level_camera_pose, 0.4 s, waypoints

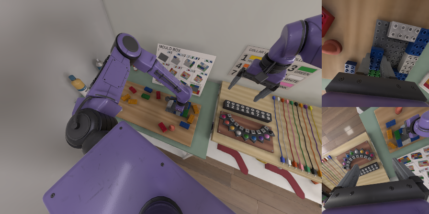R 344 349 283, 0 100 0, -79 0 62, 94. L 125 662 357, 0 100 0, 38 0 93, 31. Base. Head 38 59. Camera 704, 0 86 51, 100 0 0
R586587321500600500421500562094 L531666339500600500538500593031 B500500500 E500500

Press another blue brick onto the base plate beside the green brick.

L531666340500600500539500592000
